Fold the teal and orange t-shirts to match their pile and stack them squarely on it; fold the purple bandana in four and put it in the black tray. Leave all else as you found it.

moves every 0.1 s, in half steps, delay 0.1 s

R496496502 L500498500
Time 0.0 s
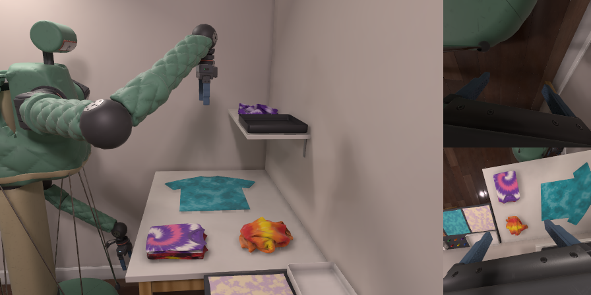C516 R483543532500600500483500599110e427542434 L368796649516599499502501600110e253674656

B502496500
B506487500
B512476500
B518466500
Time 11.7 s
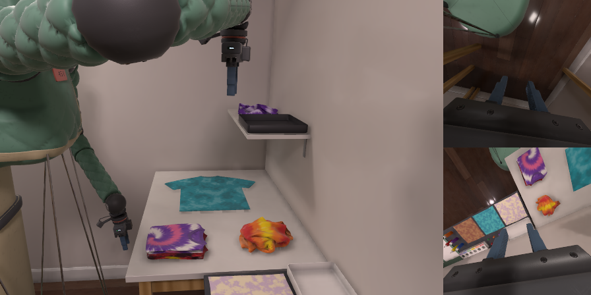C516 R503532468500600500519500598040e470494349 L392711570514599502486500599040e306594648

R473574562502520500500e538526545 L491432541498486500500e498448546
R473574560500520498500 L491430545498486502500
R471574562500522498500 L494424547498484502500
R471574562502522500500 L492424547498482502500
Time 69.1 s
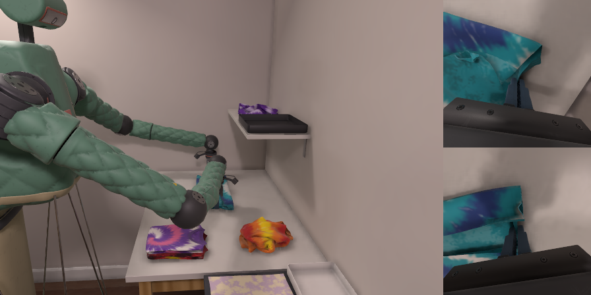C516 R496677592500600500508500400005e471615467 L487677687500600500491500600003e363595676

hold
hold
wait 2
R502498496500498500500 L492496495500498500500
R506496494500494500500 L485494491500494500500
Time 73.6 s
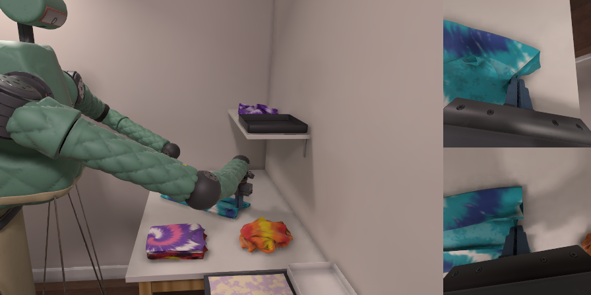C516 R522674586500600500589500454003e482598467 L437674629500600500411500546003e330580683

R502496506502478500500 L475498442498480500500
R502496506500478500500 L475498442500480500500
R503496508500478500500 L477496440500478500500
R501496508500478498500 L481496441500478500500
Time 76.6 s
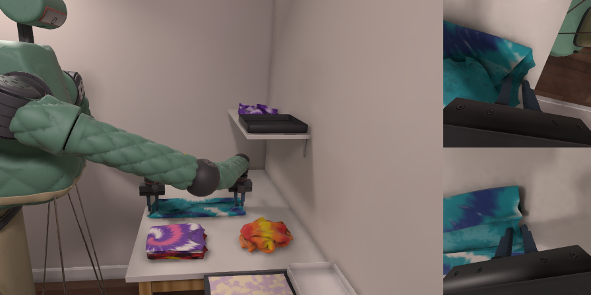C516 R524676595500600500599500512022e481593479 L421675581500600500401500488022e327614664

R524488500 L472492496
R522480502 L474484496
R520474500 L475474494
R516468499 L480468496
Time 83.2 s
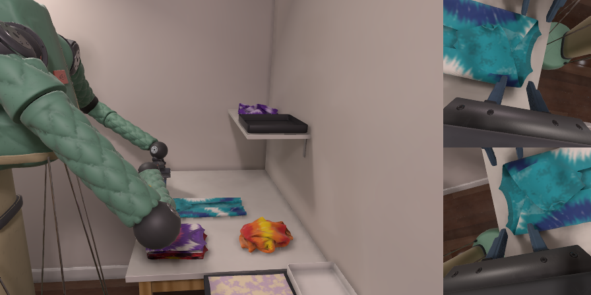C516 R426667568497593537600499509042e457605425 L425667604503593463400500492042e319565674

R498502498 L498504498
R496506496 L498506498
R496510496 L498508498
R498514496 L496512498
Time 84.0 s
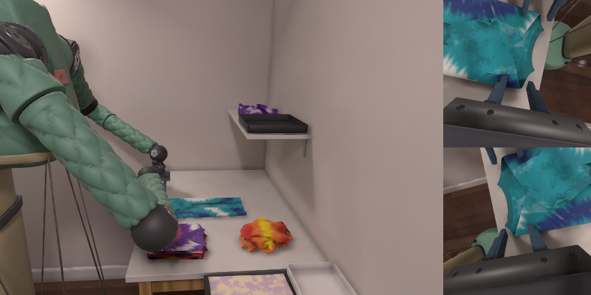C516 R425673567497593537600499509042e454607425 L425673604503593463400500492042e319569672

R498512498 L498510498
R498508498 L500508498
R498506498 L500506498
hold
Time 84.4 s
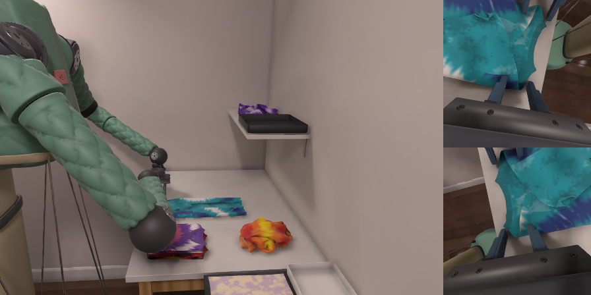C516 R425675567498593537600499509042e454608425 L425675604503593463400500492042e319571671

hold
hold
R500502498500500502487 L500498498500500500487
R502502498 L502498498
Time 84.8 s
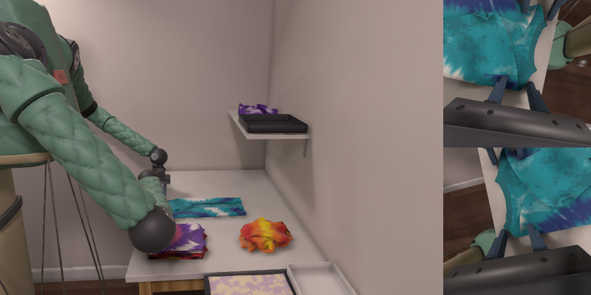C516 R425675567498593538600499509042e454607425 L425675604503593463400500492033e319571671

hold
hold
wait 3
R500502498500500500490 L500498498500500500490
R502502498500500500490 L502498500500500500490
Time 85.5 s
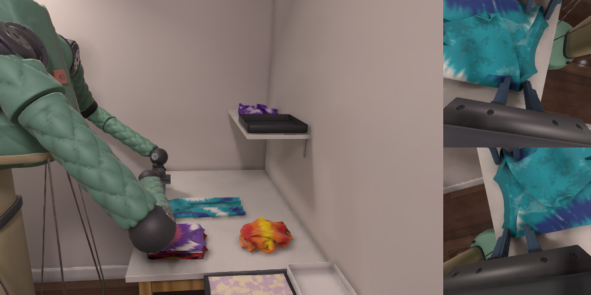C516 R426675568498593538600499509029e454607425 L425675604503593463400500492029e319571671

R502502498500500502490 L502498500500500500490
R500502496500500502490 L500498498500500500495
R498502496500500500495
hold
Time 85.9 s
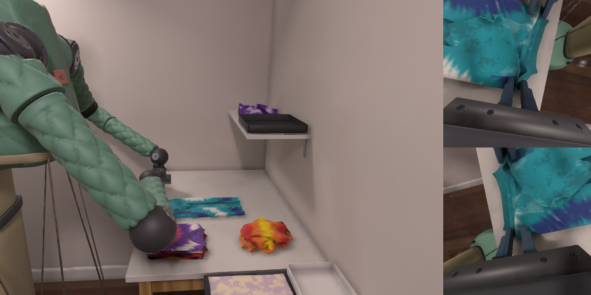C516 R426675567498592538600499509015e454607424 L426675604504593463400500492015e319571671

hold
hold
R498502498498500502493 L500498498502500500493
R500502498498500502493 L502498498502500500493
L500498498500500500495
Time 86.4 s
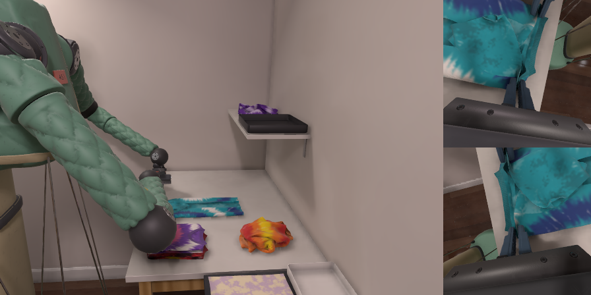C516 R426675567497593537600499509007e454607425 L426675604504593463400501492006e319571671

hold
hold
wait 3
R500496498 L500492498
R500488498 L500486498
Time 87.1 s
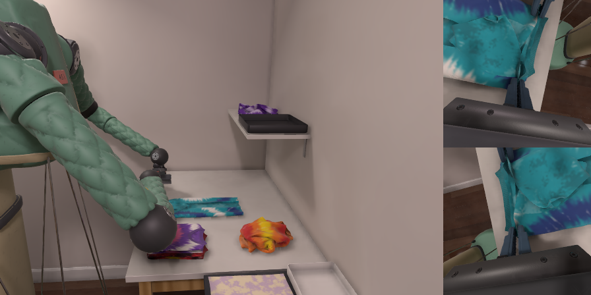C516 R427675567497593537600500509007e455607425 L426675604504593463400501492003e319571671

R502480498500500500495 L500478498
R504472498 L502470498
R506462498 L506462498500500502500
R510456499e521480506 L510458497
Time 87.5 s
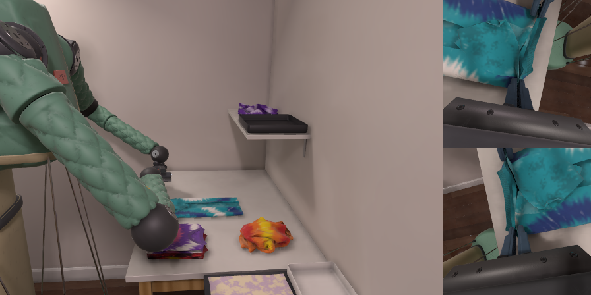C516 R427671567497593537600500509004e456605424 L427670604504593463400500491003e320568673

R516456501500500502500e525478506 L516456499500500502500
R520458500e523480506 L520456500500500502500
R526458500500500504500e524478504 L524458500500500504500
R530458502 L528458500
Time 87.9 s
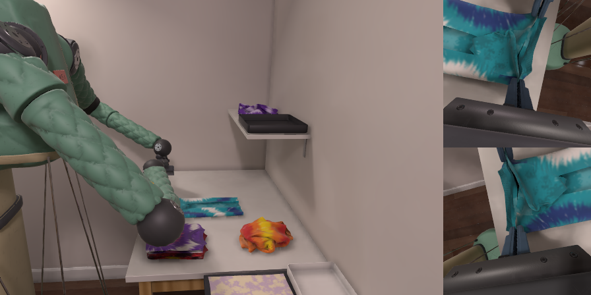C516 R431662568496593537600501509004e461601424 L431662605502593463400499491003e323566674

R532462502500500504500 L532460502500500504500
R536462501 L534462501
R540464501500500504500 L536464501498500504500
R544466503500500504500 L542466503498500504500
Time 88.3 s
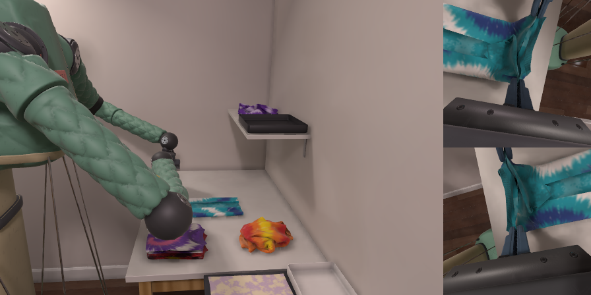C516 R439654569493593537600504509004e466596424 L438654605500593463400496491003e328568674

R546470502498500504500 L544470503500500504500
R550472502498500506500 L546470502500500506500
R552472502500500506500 L550472502500500506500
R554476502500500506500 L552476502500502504500
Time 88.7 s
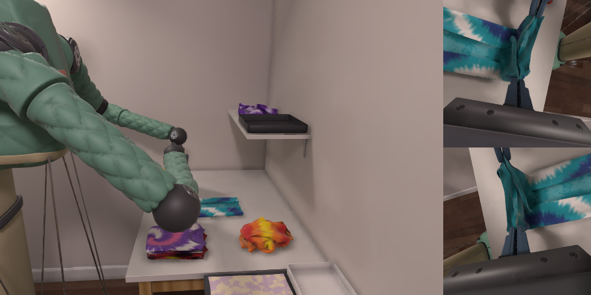C516 R450648570489592537599508509004e470591424 L449648606496592462401492491003e337573672

R556478504500500504500 L552478502500500504500
R558480503500500504500 L554480502500500506500
R558484503500500506500 L556484502500500506500
R560486503498500506500 L558486503500500506500
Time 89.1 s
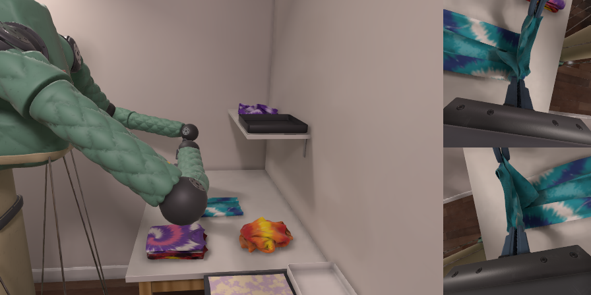C516 R463644571486592537599512509004e474586424 L461644607492592462401488492003e348579669

R560490503498500506500 L558490503500500506500
R560494503500500506500 L556494504500500506500
R560496503500500506500 L556496504500500506500
R558498503500500506500 L556498502500500506500
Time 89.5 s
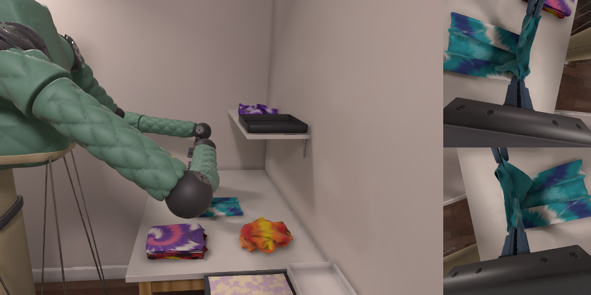C516 R477643572481591536598517509004e477583427 L474643609487592462402483492003e361584664

R550500502500500504500 L548500502500500504500
R542500501500500504500 L540500503500500502500
R530500500 L528500502500500502500
R518500499 L518500499
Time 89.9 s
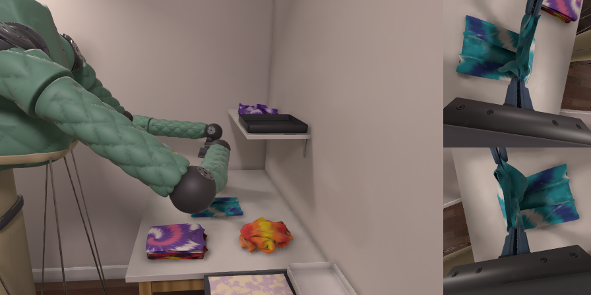C516 R488644573478591536597521509004e478581429 L484643610484591461402480492003e370587660

R508500497 L508498497
R502498498
hold
L498498498500500502500
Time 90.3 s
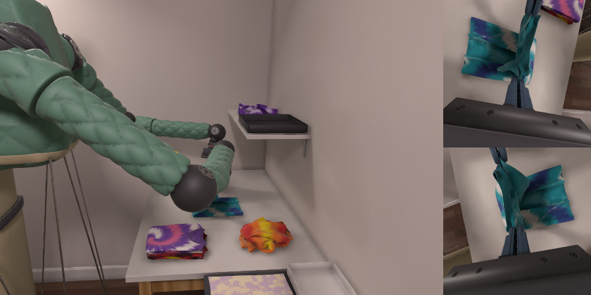C516 R490644573478591536598520509004e478581429 L486644610484591462402480492003e371587660

hold
hold
R498498498500500502500
L498496498
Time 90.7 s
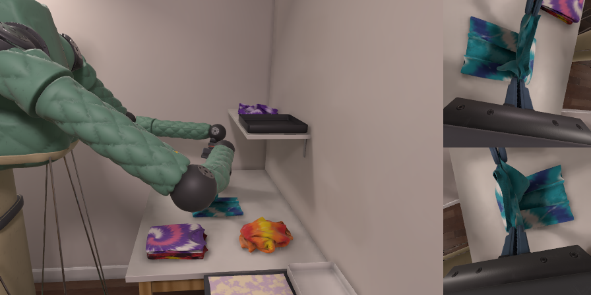C516 R490644573478591536597521509004e478581429 L486644610483591461403479492003e372587660

hold
hold
hold
R506498498 L506498498
R514500499 L514500499500500502500
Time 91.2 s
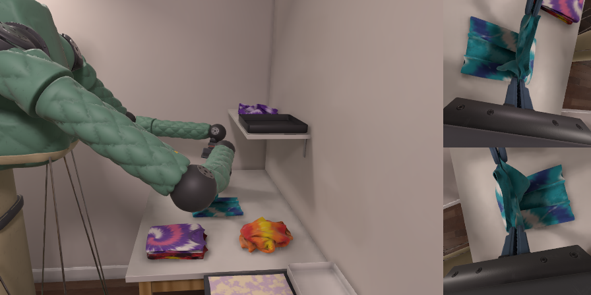C516 R490644573477590536597521509004e478581430 L487644610483591461403479492003e372588659

R524502500500500502500 L522504500
R530506502498500504500 L528506502500500502500
R536510501 L534508501500500504500
R540512503500500504500 L540512501500500504500
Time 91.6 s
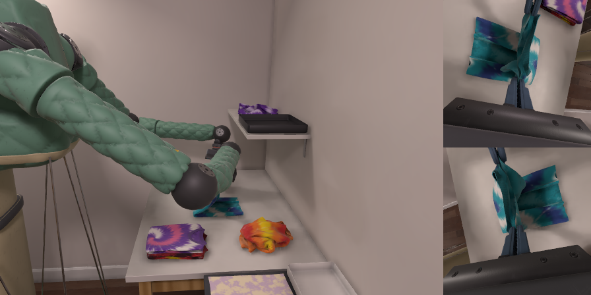C516 R497646574475590535597523508004e478581433 L493646610481590461403476492003e379589656

R544514501500500504500 L542516501500500504500
R542516501500500504500 L538518501500500504500
R538520501500502504500 L536518501500500504500
R534522501 L532520502
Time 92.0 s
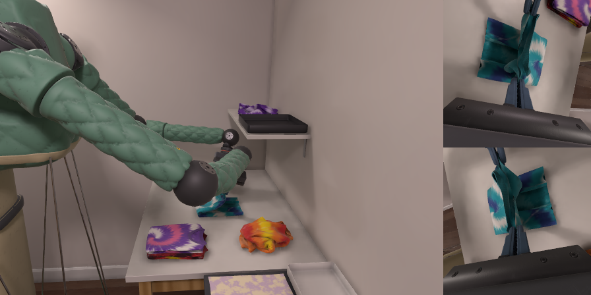C516 R506651575472589535596527508004e478581437 L502651611478589461404473492003e388591651

R532522500500500502500 L530522502502498502500
R530522500 L528524500502500504500
R526526500500500502500 L526526500500500504500e552500470
R524528500500500504500 L524528500
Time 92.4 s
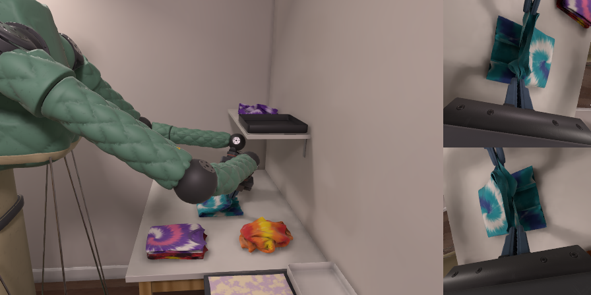C516 R513657575470589535595529508004e478581442 L509657612476589461405470492003e396592646

R520530500 L520530502
R516532501 L516530501
R512532499 L512530499500500502500
R510530497498500500500 L508530499
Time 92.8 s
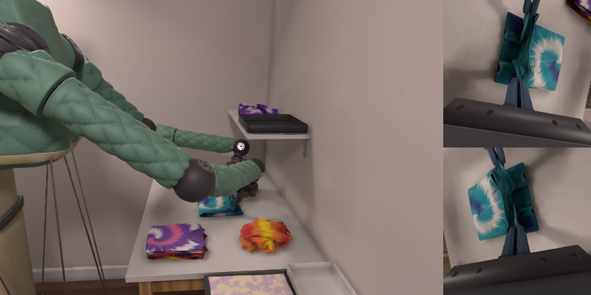C516 R518664576469588535595530508004e476583447 L513664612475588460405470492003e401593642

R506526498 L506528498
R504522500 L502522498
R502516498 L500514498
R500508498 L498510498
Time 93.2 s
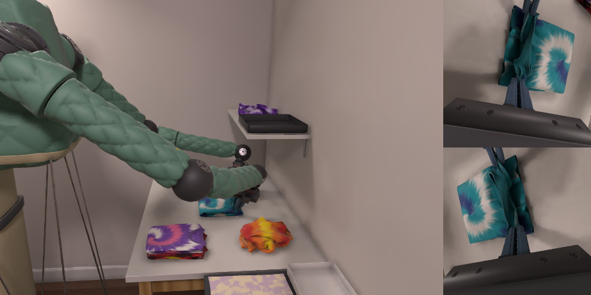C516 R519670576469588535595530508004e475584451 L514670612475588460405469492003e403594639

R498502498
L498498498
hold
hold
R500496498500500502518 L500496498500500500518
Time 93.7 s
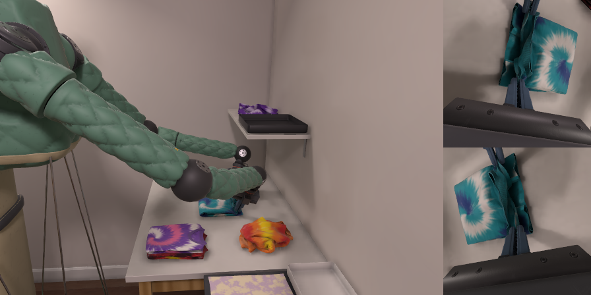C516 R519671576469589535595530508004e475585451 L514671612475588460405469492003e403594639

L500494498
R500494498 L500492498
R502492498 L502492498
R504492498 L506494498
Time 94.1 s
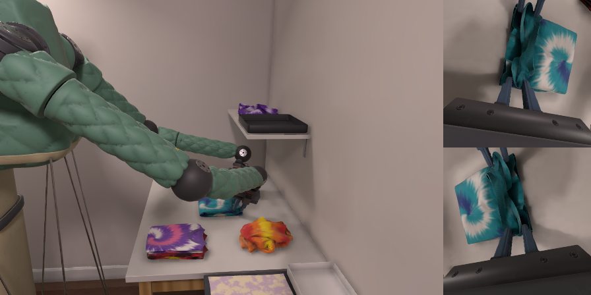C516 R519670576468588535595531508022e475584452 L514670613475588460405469492021e403594639

R508494497 L508496499
R512496499 L512496499
R516496501 L516496499
R518496499 L520496498
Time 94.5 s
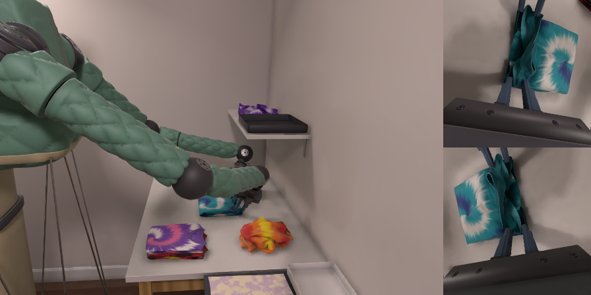C516 R522670576468588535595531508022e475583454 L518670613475588460405469492021e407594637

R522496498 L520496500
R524496498 L524494500
R526492500 L528492500
R528488500 L528490500
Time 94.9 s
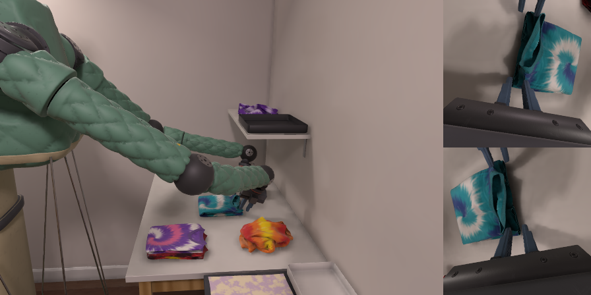C516 R528670577468588535595531508022e476582458 L523670613475588460405469492021e412592634

R526480500 L526480502
R524472500 L522470500
R518462499 L516464499
R510462499 L510462499
